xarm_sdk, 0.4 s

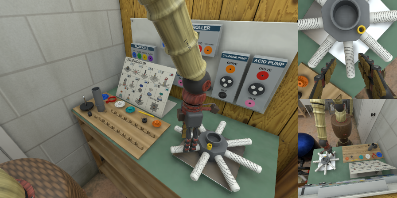R 521 -298 95, 1 -1 -100, -87 -50 0, 62. Base. Camera 112 -348 571, 73 39 -56, 45 -89 -3
arm.set_servo_cartesian([521.0, -297.8, 95.4, -179.8, -0.6, -60.0])
arm.set_gripper_position(400)
base.move(0.0, 0.0, 0.0)

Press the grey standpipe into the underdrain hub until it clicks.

arm.set_servo_cartesian([537.4, -193.3, 142.0, -179.6, -0.2, -77.9])
base.move(0.1, -0.1, 0.0)
